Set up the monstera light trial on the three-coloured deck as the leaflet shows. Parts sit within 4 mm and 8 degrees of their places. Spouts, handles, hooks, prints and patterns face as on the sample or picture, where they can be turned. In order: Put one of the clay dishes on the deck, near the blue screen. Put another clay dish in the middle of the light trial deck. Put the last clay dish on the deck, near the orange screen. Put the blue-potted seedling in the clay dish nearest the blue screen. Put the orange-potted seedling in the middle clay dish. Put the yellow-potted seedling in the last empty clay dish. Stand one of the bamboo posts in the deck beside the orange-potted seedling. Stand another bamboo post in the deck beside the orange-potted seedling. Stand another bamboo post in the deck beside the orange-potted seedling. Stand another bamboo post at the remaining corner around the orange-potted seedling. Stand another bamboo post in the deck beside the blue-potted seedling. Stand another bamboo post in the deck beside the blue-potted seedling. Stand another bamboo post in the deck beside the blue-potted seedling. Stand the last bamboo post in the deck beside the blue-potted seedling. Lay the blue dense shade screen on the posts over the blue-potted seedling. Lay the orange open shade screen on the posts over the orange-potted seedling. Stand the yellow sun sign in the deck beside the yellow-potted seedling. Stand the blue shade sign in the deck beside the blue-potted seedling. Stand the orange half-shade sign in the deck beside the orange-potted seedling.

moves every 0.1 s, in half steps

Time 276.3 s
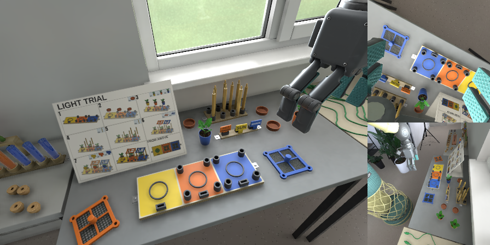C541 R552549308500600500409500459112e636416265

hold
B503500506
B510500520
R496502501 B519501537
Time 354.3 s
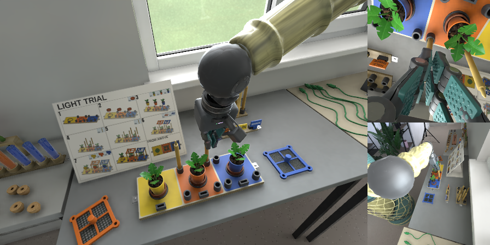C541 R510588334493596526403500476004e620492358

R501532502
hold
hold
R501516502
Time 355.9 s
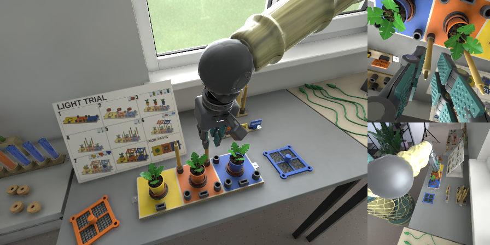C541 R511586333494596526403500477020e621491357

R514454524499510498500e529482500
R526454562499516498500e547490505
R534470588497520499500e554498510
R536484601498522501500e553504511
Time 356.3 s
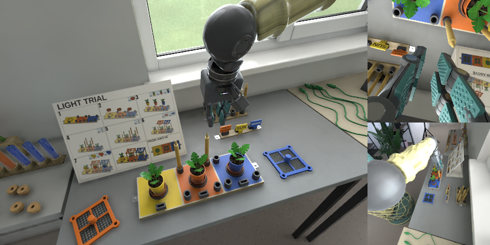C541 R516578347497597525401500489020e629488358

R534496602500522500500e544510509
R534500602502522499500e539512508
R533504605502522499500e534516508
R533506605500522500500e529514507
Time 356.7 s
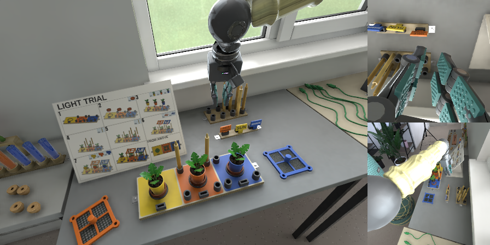C541 R523578370502597525400500506020e638491360

R533506605502524499500e523514506
R533506601502522499500e518514505
R531508594502520499500e515514504
R530512588503520501500e508514504
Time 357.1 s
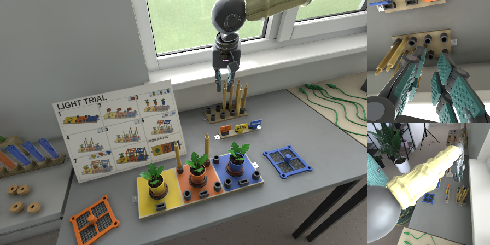C541 R530579390506597524402501520020e643494362

R520512566503514501500e502510503
R511510538503508501500e499510503
R503504515
hold
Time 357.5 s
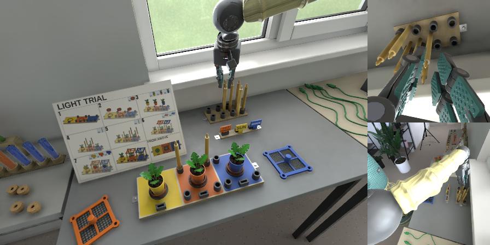C541 R533582400507597524404500528020e643496362

R499498498
hold
R499502498
R501508497
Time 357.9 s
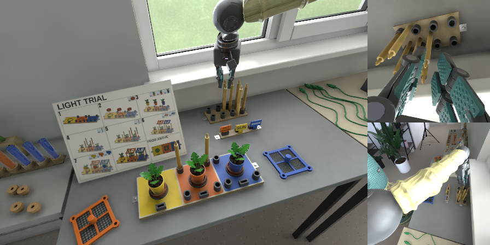C541 R533582400507597525404500528020e643496362

R502518496
R502526499499502498500
R501532502
R502528503500500500500
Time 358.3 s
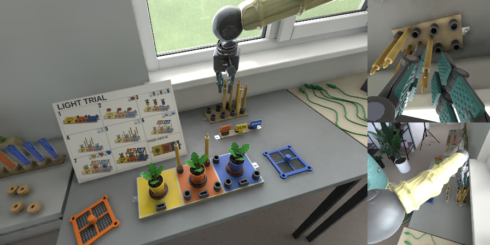C541 R533588400508597524404501528020e642498362

R502518503e502512503
R501506502e502510503
R500502500
hold
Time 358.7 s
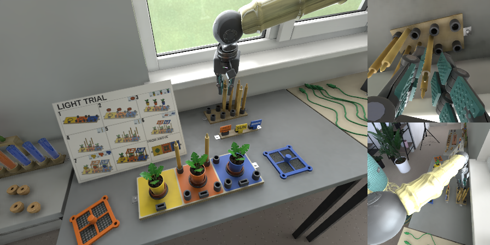C541 R533590401507597524404500528020e642500363

hold
R499498498500500500480
hold
hold
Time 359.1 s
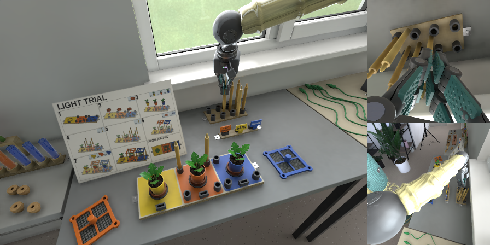C541 R533590400507597524404500528004e642500363

hold
R500498500
R500484500
R499468498
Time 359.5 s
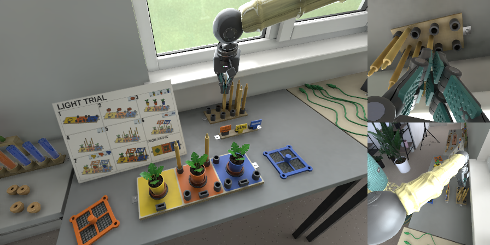C541 R533587401507597524404500528004e642499363

R493454490
R484448479e494480494
R463452455e476478492
R443460432e457476490
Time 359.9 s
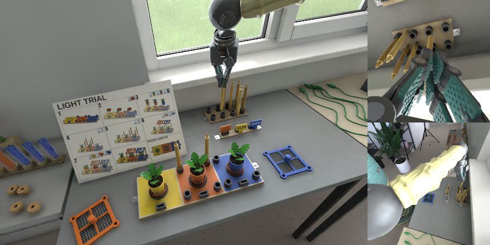C541 R530578396507597524404500528004e641494361

R436464418e446474488
R438468414e448476486
R443470410e450476485
R448470410e451476484
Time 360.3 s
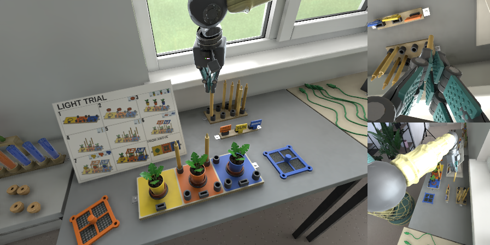C541 R517571377508597525404500528004e629489358

R450472406e453476483
R453474404e452478482
R458474403e453476480
R459476402e452476479
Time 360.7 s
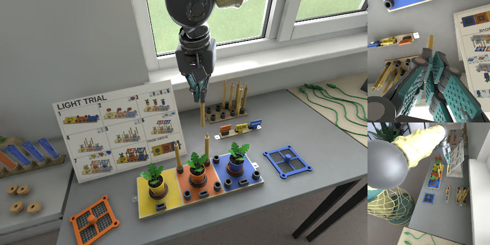C541 R506565354508597525404501528004e619483354

R460476399e451476477
R463476397e452478474
R466478398e452480474
R469480398e451480473
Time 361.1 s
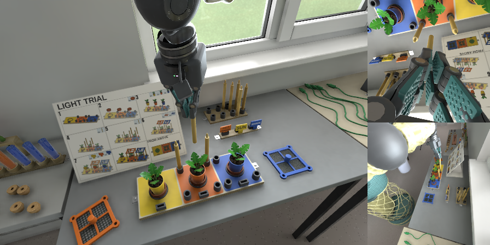C541 R498560331508597525404501528004e608478349

R468480397e449478469
R472490399e449482469
R475524411e449500476
R480562429e451522487
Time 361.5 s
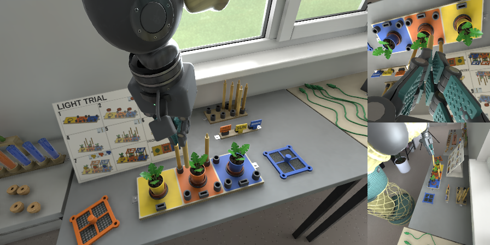C541 R493560313508597525404501528004e597475342

R489586457e459536496
R495588477e471540503
R499568491e483534507
R501542497e489524505
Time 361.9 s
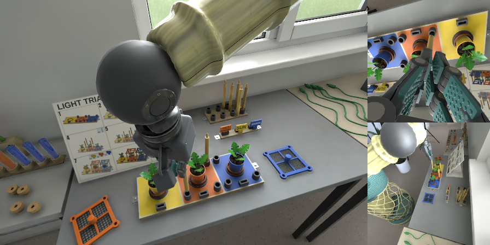C541 R491578307508597524404501528004e589483342

R499520498
hold
hold
hold
hold
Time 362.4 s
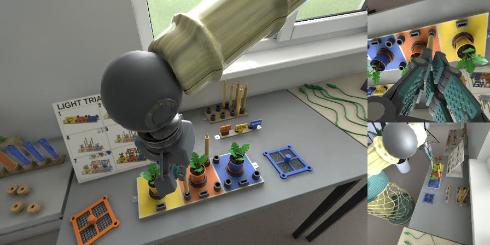C541 R491580306508597524404501528004e589484342

R500506500
R502512499
R502516499501500502500
R500516500
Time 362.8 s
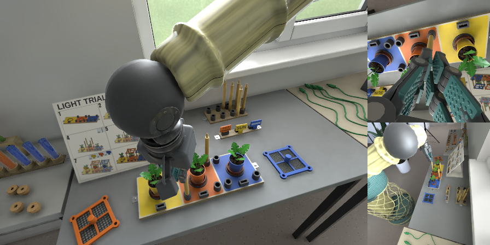C541 R491583306507597525404500528004e588485342

R500520500
R500526500
R500532500e494522506
R501538502
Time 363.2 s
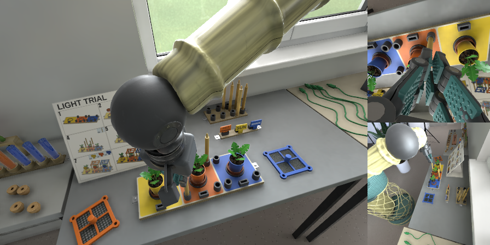C541 R491586306507596525404500528004e587487342

R501538504
R501532504
R502532503
hold
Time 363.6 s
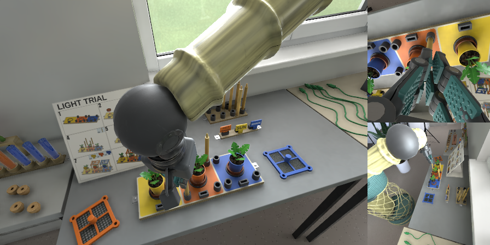C541 R491589306507596527404499528004e586487342

hold
R502514499
R501502497e508510509
R499498498
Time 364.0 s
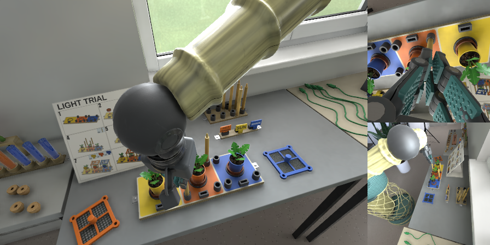C541 R491588306507596526404500528004e586488342

hold
hold
R500498500498500501514
hold
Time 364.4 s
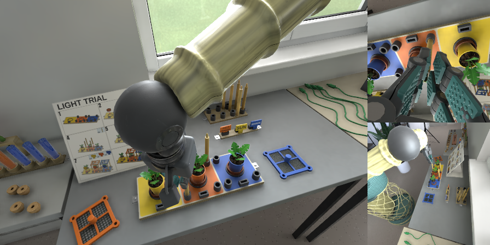C541 R491588306507597525404500528008e587488343

hold
hold
R499496498
R498482494
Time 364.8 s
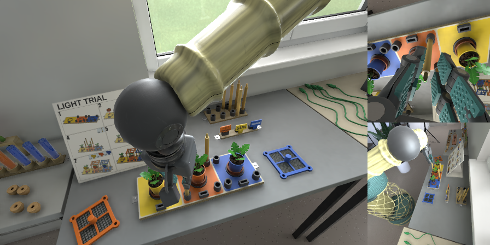C541 R491588306507597524404500528020e587488343

R502468496
R519456521502502499500e532478508
R538452554499504498500e558480522
R552466578499504498500e576486531
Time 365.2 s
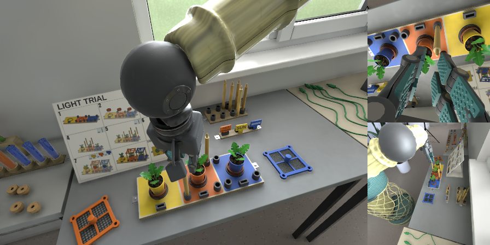C541 R495579311508597524404500529020e594484345

R557482590500504500500e580494534
R557494590500506500500e579502532
R556498592500506500500e576504529
R557502594502506499500e575508527
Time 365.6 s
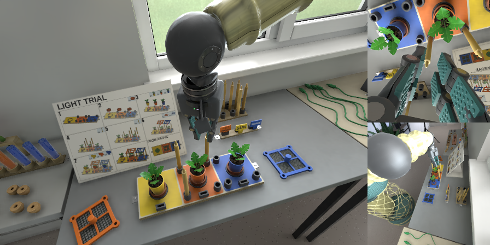C541 R507577331508597524406500533020e611483352

R559502593502506499500e573506524
R557502590499504498500e571506520
R556502592500504500500e570512519
R556504592502506499500e569514517
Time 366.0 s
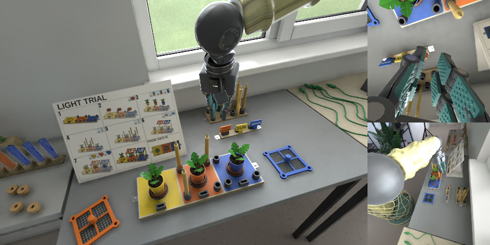C541 R521578354509597523407500537020e628485357

R558504591502506499500e564510513
R557502590e560510511
R554502589500504500500e560516511
R555504591500506500500e556516509
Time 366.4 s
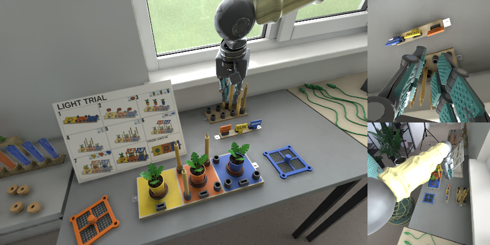C541 R533578374510597522408500540020e642488360

R558508591502506499500e552516506
R555508586502506499500e547516505
R549508578e539516505
R535508556502502499500e527514504
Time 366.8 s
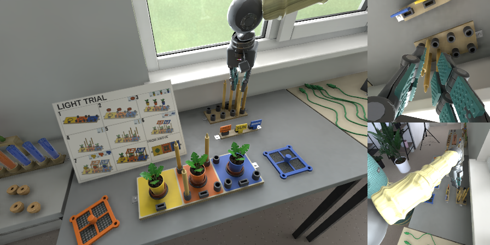C541 R545580392511597522410501543020e652492361

R520510534502502499500e511508502
R507508514
hold
hold
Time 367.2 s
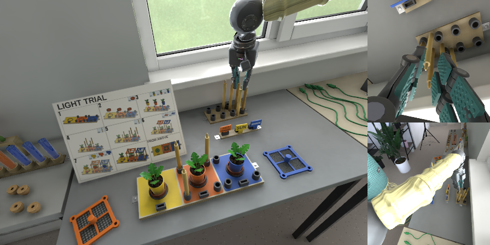C541 R546582395512597523410501544020e654493361

hold
R500508500
R501518502
R503526505
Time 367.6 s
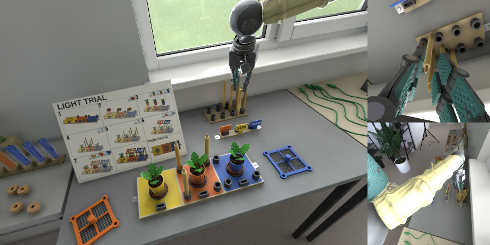C541 R546584396512597523410501544020e653494362

R503530505
R503526505
R502518503
hold
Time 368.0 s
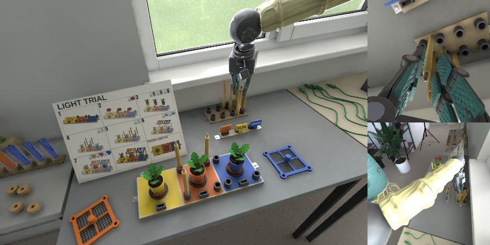C541 R547589397512597523410501544020e653496362

hold
hold
R499500498500500500480
hold
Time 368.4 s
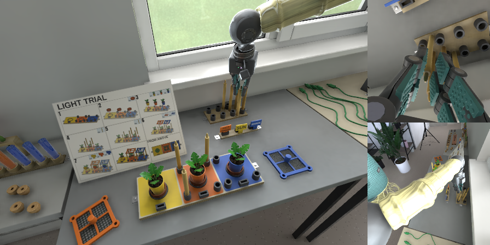C541 R547590397512597523410501544006e653496362

hold
R500498500
hold
hold
R499492498e506504501
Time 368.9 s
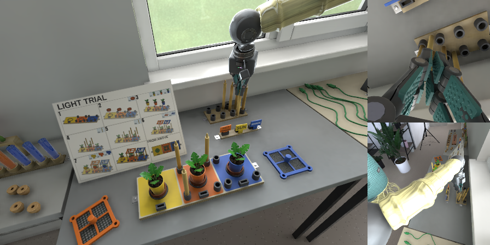C541 R547589397512597523410501544004e653496362

R499476498e509498499
R493462497
R479452494
R452454489
